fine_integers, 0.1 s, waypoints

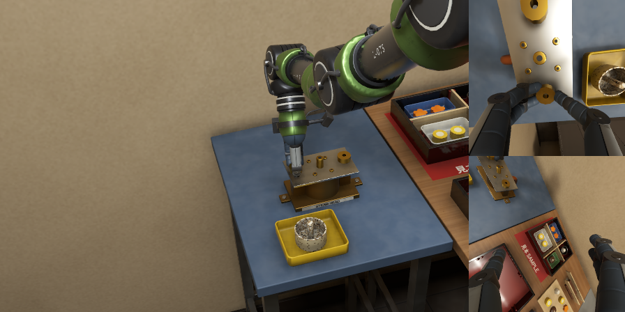R 583 69 311, 58 33 -75, 81 -11 58, 126, tips 0 -75 146, 12 74 147, -12 74 147. L 558 433 94, 2 0 -100, -99 -11 -2, 18, tips 0 18 144, 12 -16 146, -12 -18 146. Base. Camera -458 370 965, 76 15 -63, 10 -99 -11
58301,6914,31087,19566,19608,10120,12610,0,-7484,14559,1152,7365,14673,-1151,7365,14673,55848,43318,9423,-23321,20922,-249,1767,0,1790,14413,1151,-1623,14615,-1152,-1751,14601,0,0,0

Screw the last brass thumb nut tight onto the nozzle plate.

58320,6903,31093,19616,19643,10050,12610,0,-7483,14560,1151,7361,14675,-1151,7361,14675,55973,43274,9471,-20166,23918,-270,312,0,-1426,12568,1151,1028,13356,-1152,906,13338,-9,-38,0
